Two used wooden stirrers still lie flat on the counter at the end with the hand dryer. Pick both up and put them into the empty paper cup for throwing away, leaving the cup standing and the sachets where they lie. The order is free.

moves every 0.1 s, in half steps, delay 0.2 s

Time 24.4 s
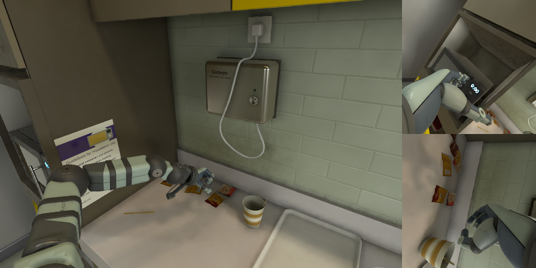C526 R500645425564577496509498600008t514524590i515554592m506536562r491534555e414588366 L321595377591500541541496409081t513510603i518411604m503411605r489410602e277574269

R398524517501498533500e482480488
R399526518502498535500e485480489
R402532516500498536500e490490492
R402534516500498536500e494490495
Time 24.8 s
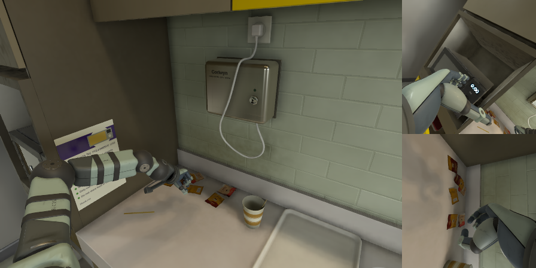C526 R478651429544590497508499600008t514524590i515554592m506536562r491534555e409583362 L321595377591500541541496409081t513510603i518411604m503411605r489410602e277574269

R405538517502498535500e500496500
R408540517503498532500e501500502
R420542514501498530500e502510503
R433540512502498528500
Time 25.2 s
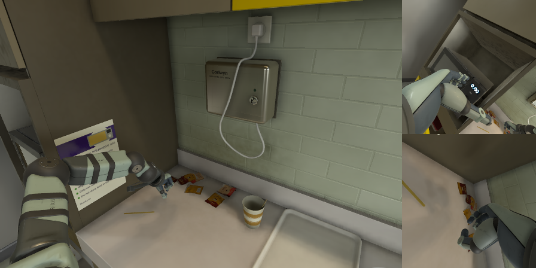C526 R457659433521598498506500600008t514524590i515554592m506536562r491534555e408582361 L321595377591500541541496409081t513510603i518411604m503411605r489410602e277574269

R450538508500498522500
R465532505501498516500
R478528503502498513500
R488524501500500510500
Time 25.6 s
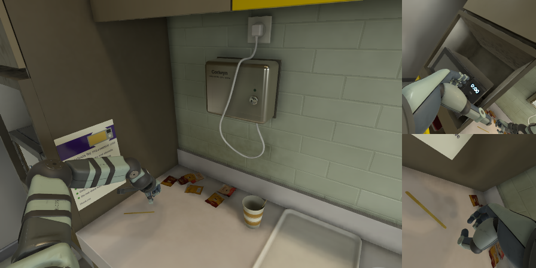C526 R444667436505600499505500600008t514524590i515554592m506536562r491534555e409584363 L321595377591500541541496409081t513510603i518411604m503411605r489410602e277574269

R496514498499500506500
hold
hold
hold
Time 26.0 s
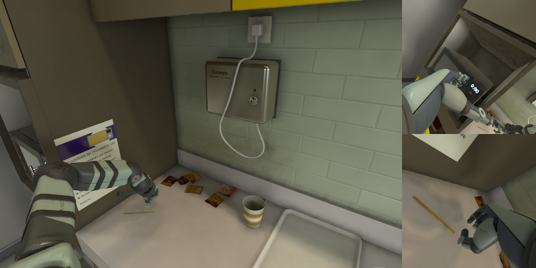C526 R442670436500600499505501600008t514524590i515554592m506536562r491534555e410586364 L321595377591500541541496409081t513510603i518411604m503411605r489410602e277574269

hold
R502498499
R503498501
hold
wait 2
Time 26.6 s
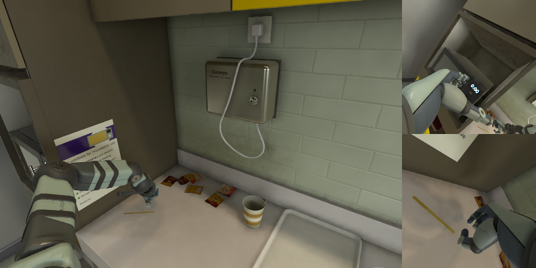C526 R443670436500600499505501600008t514524590i515554592m506536562r491534555e411586364 L321595377591500541541496409081t513510603i518411604m503411605r489410602e277574269

R496522498
R489544498
R489552498
R492544498
R496536498
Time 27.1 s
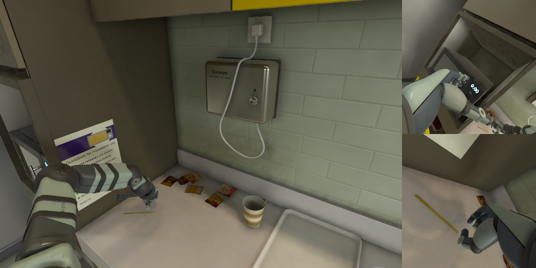C526 R441676436500600499505501600008t514524590i515554592m506536562r491534555e410590364 L321595377591500541541496409081t513510603i518411604m503411605r489410602e277574269

R499524498
R501516497
R502512499
R502506499
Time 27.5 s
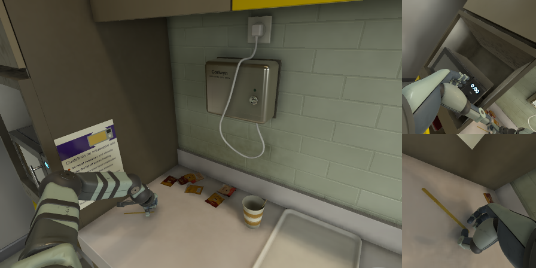C526 R440683436500600499505501600008t514524590i515554592m506536562r491534555e411594365 L321595377591500541541496409081t513510603i518411604m503411605r489410602e277574269

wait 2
Rt500503500i500497500
Rt500505500i500495500
hold
Ri500495500
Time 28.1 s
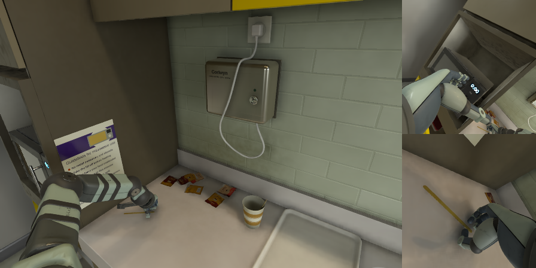C526 R440684436500600499505501600006t514526590i515552592m506536562r491534555e411594365 L321595377591500541541496409081t513510603i518411604m503411605r489410602e277574269

Ri500495500
Rt500502500
Rt500503500i500495500
Rt500504500i500496500
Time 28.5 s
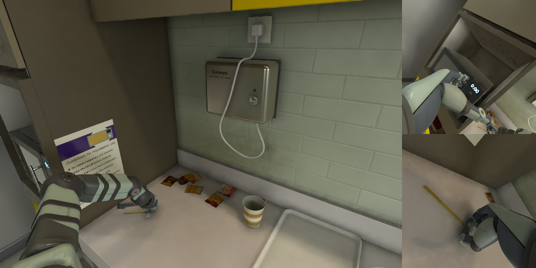C526 R440684436500600499505501600000t514529590i516546591m506536562r491534555e411594365 L321595377591500541541496409081t513510603i518411604m503411605r489410602e277574269

Rt500500499i500499500
Rt501503498i501497498m500500499r500500499
Rt501504497i501497497m500500497r500500497
Rt501505498i501496498
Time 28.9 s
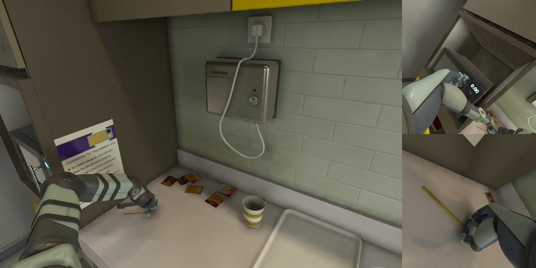C526 R440684436500600499505501600000t514530591i516545592m506536562r491534555e411594365 L321595377591500541541496409081t513510603i518411604m503411605r489410602e277574269

Rm500500497
Rm500500497r500500498
Rr500500498
hold
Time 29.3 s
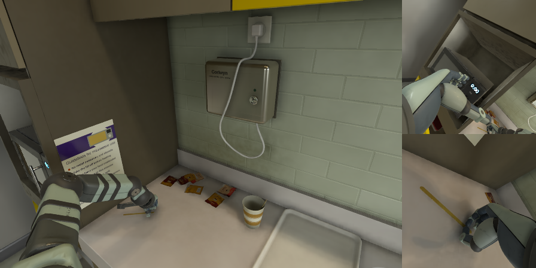C526 R440684436500600499505501600000t514530591i516545592m506536559r491534552e411594365 L321595377591500541541496409081t513510603i518411604m503411605r489410602e277574269

Rm500500497r500500498
R502494499
R502488499
R503476498m500501499r500501499
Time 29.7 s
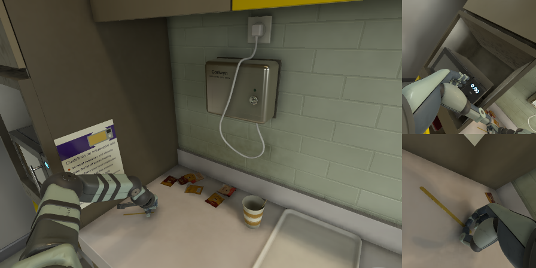C526 R440684436500600499505501600000t515530591i516545592m506536555r491534550e411594365 L321595377591500541541496409081t513510603i518411604m503411605r489410602e277574269

R503468498
R508452497503500498500
R513438494504496492500
R522422493507492485500
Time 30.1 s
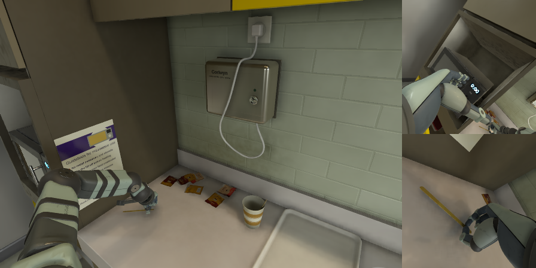C526 R441678436501600500505500600000t515530591i516545592m506537554r491535549e410590364 L321595377591500541541496409081t513510603i518411604m503411605r489410602e277574269

R535410491507488478500
R549406491509484474500e484468484
R564410488511484473500e493474490
R575418485511484473500
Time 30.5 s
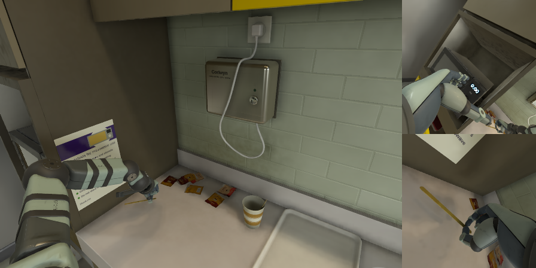C526 R448660435514599506496494600000t515530591i516545592m506537554r491535549e407581361 L320595377591500541541496409081t513510603i518411604m503411605r489410602e277574269

R585424486510484472500
R591434484511484470500
R595442483512484472500
R600448483511484473500
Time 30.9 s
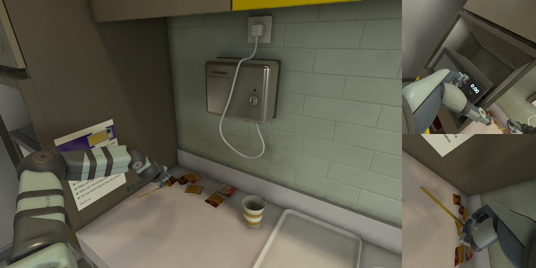C526 R465644433533593516483489598000t515530591i516545592m506537554r491535549e409575360 L321595377591500541541496409081t513510603i518411604m503411605r489410602e277574269

R602452483510484472500
R604460482510484472500
R608466481511484470500e565506524
R608472481512484472500e575512524
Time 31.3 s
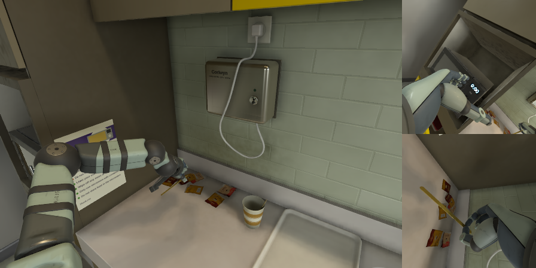C526 R486634430548583528469486594000t515530591i516545592m506537554r491535549e420573364 L321595377591500541541496409081t513510603i518411604m503411605r489410602e277574269

R610476480512484472500e582514521
R610480480511484473500e591512515
R610484480510484472500e596518512
R610488480511484470500e602524508
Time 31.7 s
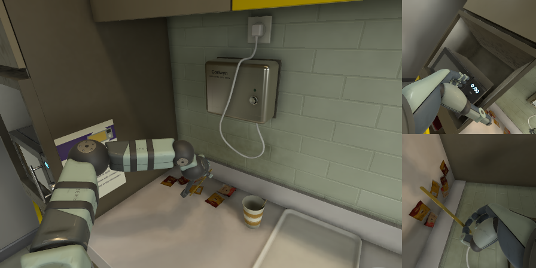C526 R509629427559570540455487588000t515530591i516545592m506537554r491535549e437575368 L321595377591500541541496409081t513510603i518411604m503411605r489410602e277574269

R610490480512484472500e604530499
R606494481512484475500
R594496482509486477500
R577498486508488480500
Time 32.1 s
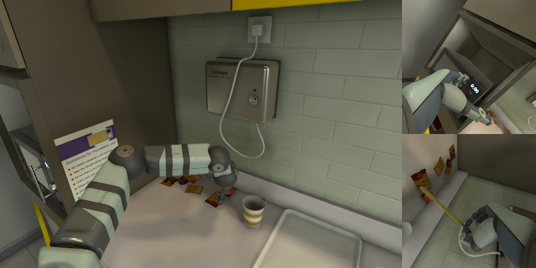C526 R530626424566556551444490582000t515530591i516545592m506537554r491535549e453579369 L321595377591500541541496409081t513510603i518411604m503411605r489410602e277574269

R560498488508492483500
R542498491507494488500
R530498491503494491500
R522498493503496493500
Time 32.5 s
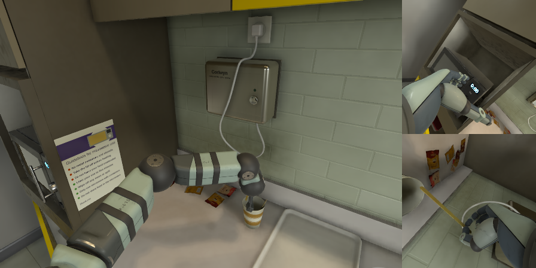C526 R546626422568543560437494577000t515530591i516545592m506537554r491535549e472585364 L321595377591501541541496409081t513510603i518411604m503411605r489410602e277574269

hold
R501498497
hold
hold
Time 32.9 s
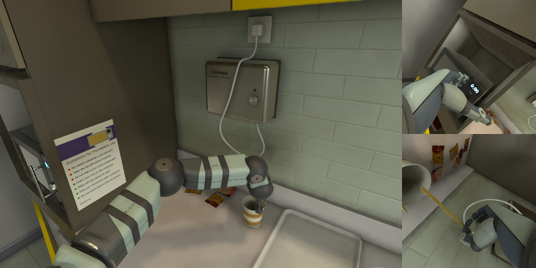C526 R550626421568540561435495576000t515530591i516545592m506537554r491535549e475586363 L321595378591500541541496409081t513510603i518411604m503411605r489410602e277574269

hold
hold
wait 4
R497518495502500499500
R494542495504500495500
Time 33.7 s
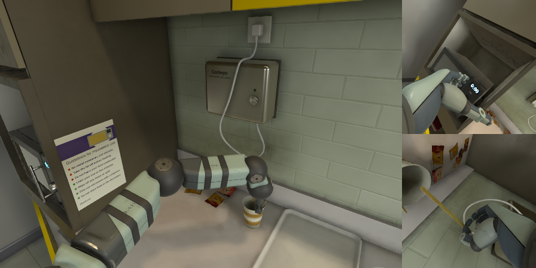C526 R549626421568540561435495576000t515530591i516545592m506537554r491535549e475586363 L321595378591500541541496409081t513510603i518411604m503411605r489410602e277574269

R495560496505500494500
R495566496505500494500
R495568493504500492500
R494566495506500491500
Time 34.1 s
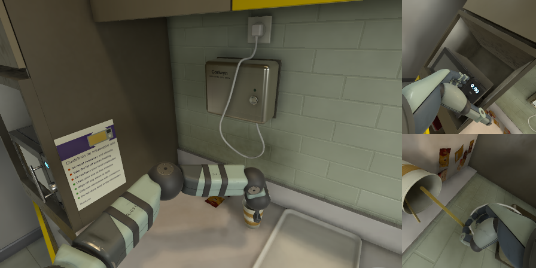C526 R549637421569536562435495576000t515530591i516545592m506537554r491535549e475591364 L321595378591500541541496409081t513510603i518411604m503411605r489410602e277574269

R495554496
R495540496
R497530495
R498522497
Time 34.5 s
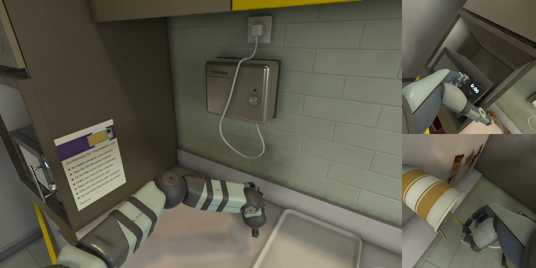C526 R548649421571531563435495575000t515530591i516545592m506537554r491535549e476597364 L321595378591501541541496409081t513510603i518411604m503411605r489410602e277574269

R498512497
hold
hold
hold
